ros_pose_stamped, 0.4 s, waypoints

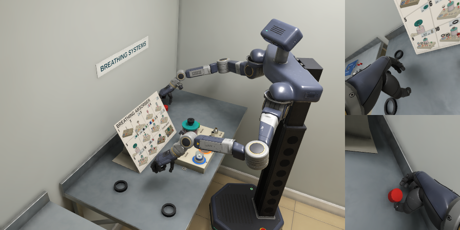R 618 -392 874, 0 0 -100, 97 25 0, 53, tips 15 13 124, 24 81 125, 6 81 125, -9 41 66, -22 40 59. L 596 320 928, 0 0 -100, -100 0 0, 53, tips 15 -12 124, 23 -80 125, 6 -81 126, -10 -40 66, -21 -39 60. Base. Camera 562 1318 1928, 0 -83 -56, -100 -2 3
right_pose: {position: {x: 0.6176, y: -0.3923, z: 0.8744}, orientation: {x: -0.612, y: -0.791, z: 0.001, w: 0.001}}
right_gripper: {position: 0.0532}
right_thumb: {thumb_x: 0.0149, thumb_y: 0.0127, thumb_z: 0.1244}
right_index: {index_x: 0.0243, index_y: 0.0808, index_z: 0.1253}
right_middle: {middle_x: 0.0064, middle_y: 0.0809, middle_z: 0.1252}
right_ring: {ring_x: -0.0095, ring_y: 0.0405, ring_z: 0.0657}
right_little: {little_x: -0.0217, little_y: 0.0396, little_z: 0.0590}
left_pose: {position: {x: 0.5964, y: 0.3198, z: 0.9282}, orientation: {x: 0.705, y: -0.709, z: -0.001, w: 0.002}}
left_gripper: {position: 0.0532}
left_thumb: {thumb_x: 0.0152, thumb_y: -0.0125, thumb_z: 0.1243}
left_index: {index_x: 0.0235, index_y: -0.0805, index_z: 0.1252}
left_middle: {middle_x: 0.0061, middle_y: -0.0809, middle_z: 0.1257}
left_ring: {ring_x: -0.0097, ring_y: -0.0404, ring_z: 0.0661}
left_little: {little_x: -0.0211, little_y: -0.0388, little_z: 0.0598}
base: {forward: 0.0000, left: 0.0000, turn_left: 0.000}

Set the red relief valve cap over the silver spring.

right_pose: {position: {x: 0.6156, y: -0.3903, z: 0.8524}, orientation: {x: -0.612, y: -0.791, z: 0.001, w: 0.001}}
right_gripper: {position: 0.0432}
right_thumb: {thumb_x: 0.0149, thumb_y: 0.0172, thumb_z: 0.1244}
right_index: {index_x: 0.0233, index_y: 0.0763, index_z: 0.1253}
right_middle: {middle_x: 0.0064, middle_y: 0.0764, middle_z: 0.1252}
right_ring: {ring_x: -0.0095, ring_y: 0.0405, ring_z: 0.0658}
right_little: {little_x: -0.0212, little_y: 0.0395, little_z: 0.0586}
left_pose: {position: {x: 0.5955, y: 0.3195, z: 0.9278}, orientation: {x: 0.705, y: -0.709, z: -0.001, w: 0.002}}
left_gripper: {position: 0.0539}
left_thumb: {thumb_x: 0.0144, thumb_y: -0.0114, thumb_z: 0.1243}
left_index: {index_x: 0.0234, index_y: -0.0809, index_z: 0.1253}
left_middle: {middle_x: 0.0060, middle_y: -0.0817, middle_z: 0.1257}
left_ring: {ring_x: -0.0098, ring_y: -0.0405, ring_z: 0.0654}
left_little: {little_x: -0.0209, little_y: -0.0387, little_z: 0.0598}
base: {forward: 0.0001, left: 0.0000, turn_left: 0.000}
